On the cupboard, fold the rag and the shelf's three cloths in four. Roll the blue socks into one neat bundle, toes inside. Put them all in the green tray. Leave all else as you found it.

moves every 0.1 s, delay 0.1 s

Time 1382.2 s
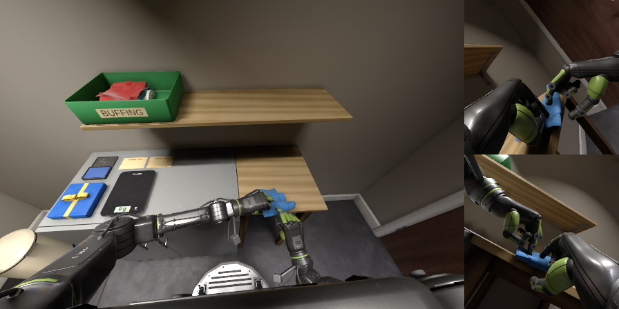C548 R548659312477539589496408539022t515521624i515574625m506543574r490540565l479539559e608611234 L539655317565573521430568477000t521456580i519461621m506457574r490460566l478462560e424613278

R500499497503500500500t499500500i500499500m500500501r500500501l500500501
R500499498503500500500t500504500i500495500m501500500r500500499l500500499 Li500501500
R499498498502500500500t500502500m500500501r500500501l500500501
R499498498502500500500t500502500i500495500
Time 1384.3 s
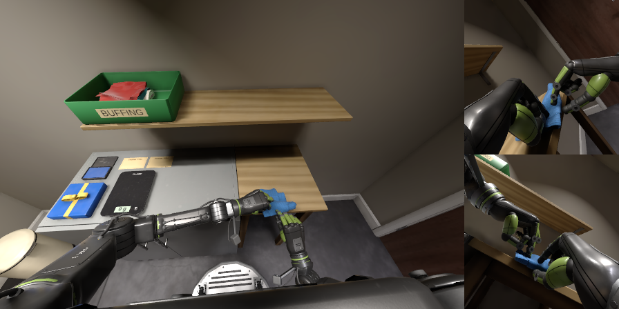C548 R548658311477534591496406534003t515534625i515562626m506543574r490540566l478539560e607612234 L539655317565573521430568477000t521456580i519460621m506457574r490460566l478462560e424613278

Rt500505500i501492500
Rt500505500i501491499
Rt500506500i501489498
Rt500507499i501493498
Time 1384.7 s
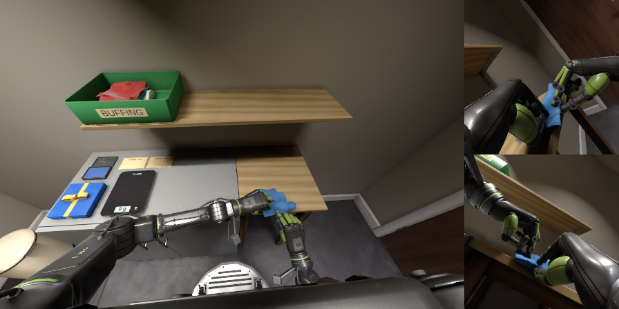C548 R548658311477534591496406534000t515538625i516558627m506543574r490540566l478539560e607612234 L539655317565573521430568477000t521456580i519460621m506457574r490460566l478462560e424613278

Rt500508499 Li499500500
Rt501506498i502492498 Li499499500
Rt501510496i502486496m500500498r500500498l501500498
Rt502514494i503481494m500500497r500500497
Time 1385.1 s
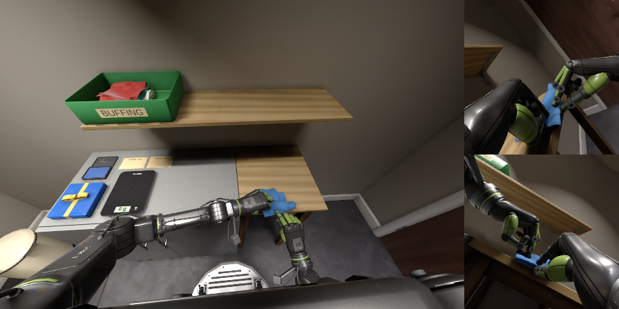C548 R548658311477534591496406534000t515541626i516557627m506544574r490540566l478539560e607612234 L539655317565573521430568477000t521456580i518459622m506457574r490460566l478462560e424613278

Rm500500497r500500497l501500497
Rm500500497r500500497
Rm500500497r500500497l501500497
Rm500500497r500500497 Li499500500
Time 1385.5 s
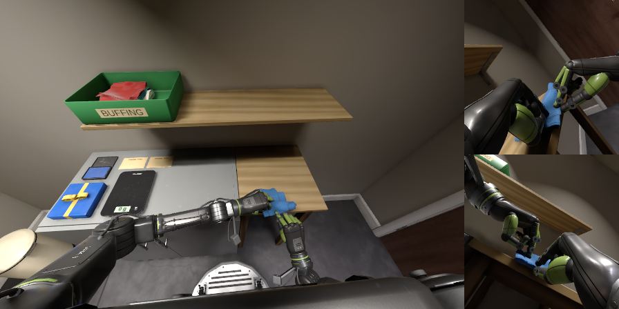C548 R548658311477534591496406534000t515539625i518554626m506544570r490540563l479539557e607612234 L539655317565573521430568477000t521456580i518459621m506457574r490460566l478462560e424613278

Rm500500497r500500497l500500498 Li499501500
R499499500499500500500m500500497r500501497l500500498 L498496500
R499498500498501500500m500500497l500500498 L497490500
R499496501497501499500m500500497r500501498l500501498 L495485500500501500500
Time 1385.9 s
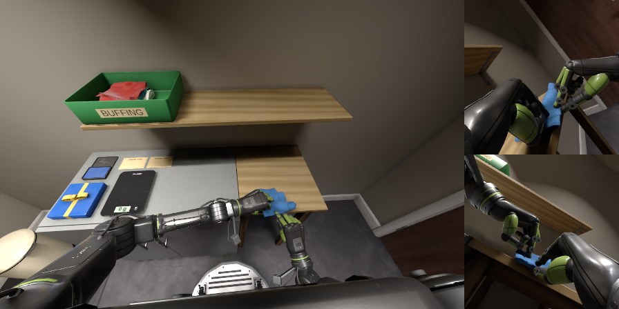C548 R548658311477535591496406535000t515539625i518554626m506544566r490540559l479539554e607612234 L539654317565573521430568477000t521456580i518459622m506457574r490460566l478462560e423613278

R499494501495501498500m500501498 L493482499i499497501
R499493501493501499500m500501498r499501499l500501499 L491484499i499495502
R499492501492501499500m500501499r499501499l500501499 L490488499i499494502
R499492501492500498500 L490490499
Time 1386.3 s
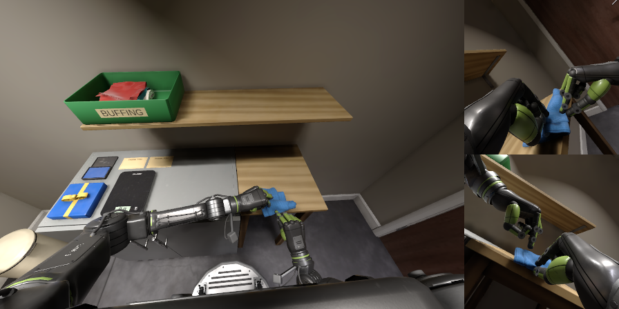C548 R548656312479542588495409542000t515539625i518554626m506545563r490541557l479540552e610609232 L536648317565573520430568478000t521456580i518456623m506457574r490460566l478462560e419610280

R498492501491500499500r500501499l500501499 L489491499
R499493502491501499500 L488492500
R499493502491501499500r500501499 L486493500
R499493502490500499500 L487493500
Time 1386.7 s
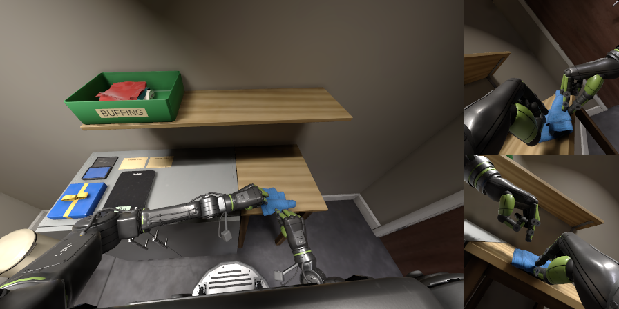C548 R548654312480554582494416554000t515539625i518553626m506545563r490542556l478542551e614605232 L531644317565573520430568478000t521456580i517452624m506457574r490460566l478462560e414607280

R499493502488500499500 L488493500
R499493503487500499500 L489494500
R499493503486500499500 L490495501
R499493504486501499500 L492496501
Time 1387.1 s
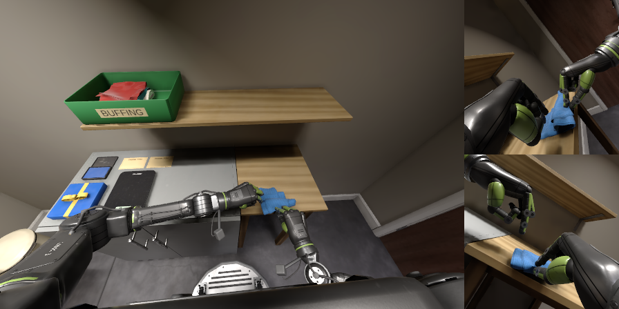C548 R548652313481566572494426566000t515539625i518553626m506545563r490543555l478542550e618600233 L527642317565573520430568478000t521456580i517452624m506457574r490460566l478462560e409604280

R499493504485501499500 L494497501
R499493504484500499500e509488516
R498493504484500499500e509488520 L499499500
R499494505484500499500e507490520
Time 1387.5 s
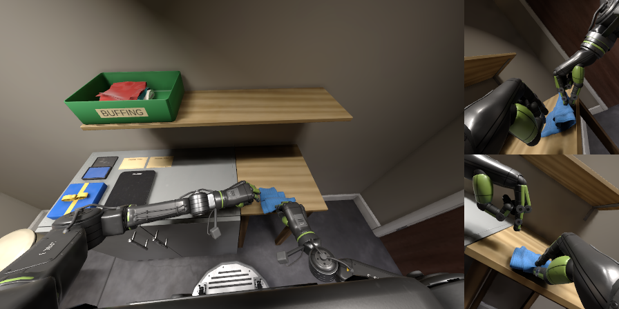C548 R548650315483583553493445583000t515539625i518553626m506545563r490543555l478542550e622596237 L524640317565573520430568478000t521456580i517452624m506457574r490460566l478462560e408603280

R499495505483500499500 L499499500
R499496505483501499500 L499499500
R499496504484501499500 L499499500
R499497504484500500500 L499499500
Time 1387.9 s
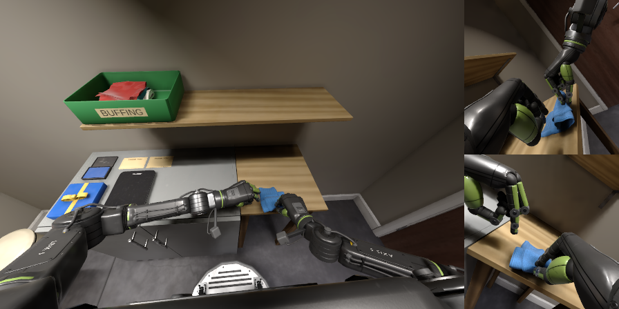C548 R547649316484593534493465593000t515539625i518553626m506545563r490543555l478542550e624592246 L524640318565573520430568478000t521456580i517452624m506457574r490460566l478462560e407602280

R499498505484500499500 L499499500
R499498505485500499500 L499499500
R499498505485500500500 L499499500
R499499506484499500500 L499499501
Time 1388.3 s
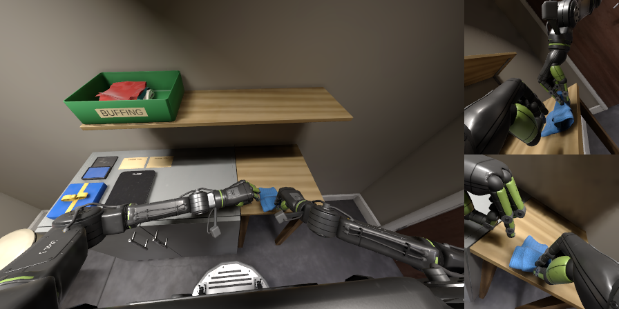C548 R547648318485598510493488599000t515539625i518553626m506545563r490543555l478542550e624590254 L524640318565573520430568478000t521456580i517452624m506457574r490460566l478462560e408602281

R499499507483499500500 L500499501
R499500508482499500500 L501499501
R498500508482499500500 L501499501
R498499508482499500500 L501499502
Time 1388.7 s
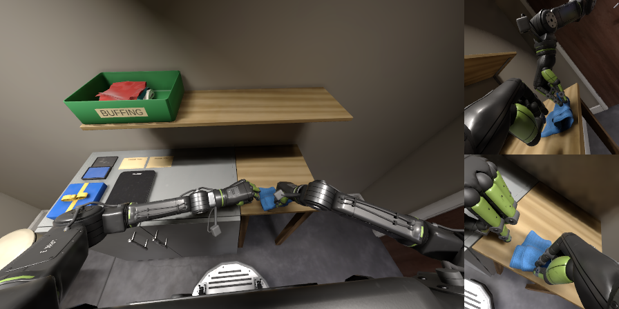C548 R547648320485598486492513599000t515539625i518553626m506545563r490543555l478542550e621590263 L524640319565573520430568478000t521456580i517452624m506457574r490460566l478462560e408602281

R499499508483498501500 L502499502
R499500508483498501500 L502500502
R499500508484499500500 L502500502
R498500508485499500500 L503499502
